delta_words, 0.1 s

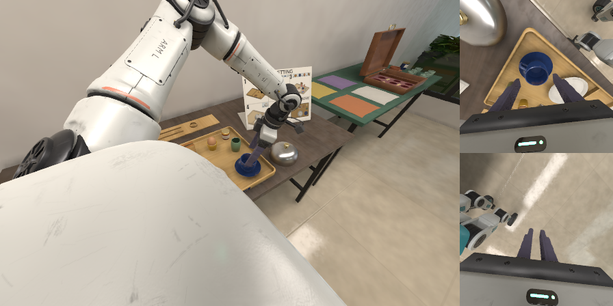R 406 359 -271, 0 100 -1, 88 0 -47, 18. L 85 448 428, -30 95 7, -22 0 -98, 88. Base. Head 54 46. Camera 1368, 0 72 70, 100 0 0

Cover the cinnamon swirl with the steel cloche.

L right 12 up 29 away 2 tipaway 1 ccw 3 tipright 3 B500500500
